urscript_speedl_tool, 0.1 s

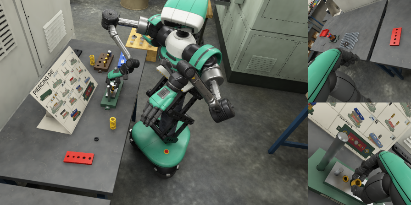R -156 921 1029, -5 100 1, -99 -5 12, 10, tips 15 31 124, 24 55 126, 6 59 125, -10 43 56, -22 42 51. L 75 660 596, 0 100 0, 78 0 63, 96, tips 15 12 123, 21 -106 124, 4 -106 125, -13 -107 122, -28 -104 102. Base. Camera 1849, 8 70 71, 99 -11 0

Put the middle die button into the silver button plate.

speedl(in_tool([0.002, 0.009, 0.017, 0.00, 0.00, 0.00]), a=5) # right
rq_move(255) # right
set_thumb([0.000, 0.000, 0.000]) # right
set_index([0.000, 0.000, 0.000]) # right
set_middle([0.000, 0.000, 0.000]) # right
set_ring([0.000, 0.000, 0.000]) # right
set_little([0.000, 0.000, 0.000]) # right
speedl(in_tool([0.000, 0.000, 0.000, 0.00, 0.00, 0.00]), a=5) # left
rq_move(0) # left
set_thumb([0.000, 0.000, 0.000]) # left
set_index([0.000, 0.000, 0.000]) # left
set_middle([0.000, 0.000, 0.000]) # left
set_ring([0.000, 0.000, 0.000]) # left
set_little([0.000, 0.000, 0.000]) # left
set_base([0.000, 0.000, 0.00])
